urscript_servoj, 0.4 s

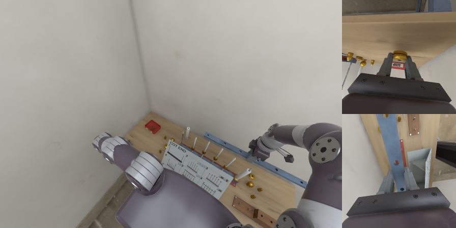R joints -2 15 28 97 0 40 -88, 433 -175 361, -1 0 -100, -100 1 1, 30. L joints 90 99 10 42 -126 -58 33, 215 606 38, 69 -19 -70, 27 96 0, 35. Torso joints 861. Base. Camera 7 46 974, 55 36 -76, 55 -84 0
servoj([-0.0323, 0.2588, 0.4884, 1.6992, 0.0016, 0.7033, -1.5314]) # right
rq_move(174) # right
servoj([1.5693, 1.7237, 0.1741, 0.7392, -2.2027, -1.0189, 0.5748]) # left
rq_move(160) # left
set_torso([0.861])
set_base([0.000, 0.000, 0.0000])

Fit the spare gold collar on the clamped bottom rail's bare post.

servoj([-0.0310, 0.2553, 0.4865, 1.7002, 0.0049, 0.7072, -1.5353]) # right
rq_move(255) # right
servoj([1.4973, 1.3390, 0.3278, 1.0777, -2.2324, -0.9959, 0.4433]) # left
rq_move(187) # left
